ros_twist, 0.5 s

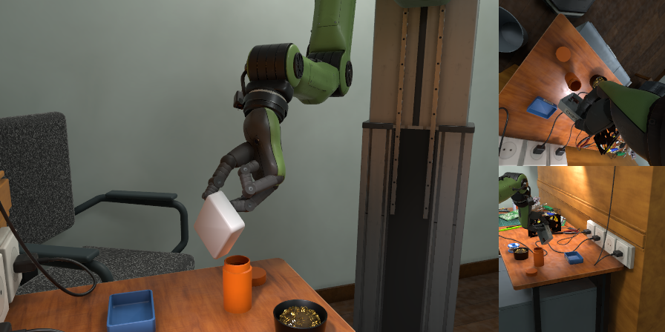R 603 -185 167, 80 -41 -44, -14 59 -80, 0, tips 16 39 124, 24 58 126, 6 51 125, -10 43 56. Camera 1073 99 323, -88 -44 -20, -45 90 0

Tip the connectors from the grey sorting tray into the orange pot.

twist: {linear: {x: 0.001, y: 0.009, z: -0.004}, angular: {x: -0.07, y: -0.01, z: 0.13}}
gripper: {position: 0.000}
thumb: {thumb_x: 0.000, thumb_y: 0.000, thumb_z: 0.000}
index: {index_x: 0.000, index_y: 0.000, index_z: 0.000}
middle: {middle_x: 0.000, middle_y: 0.000, middle_z: 0.000}
ring: {ring_x: 0.000, ring_y: 0.000, ring_z: 0.000}
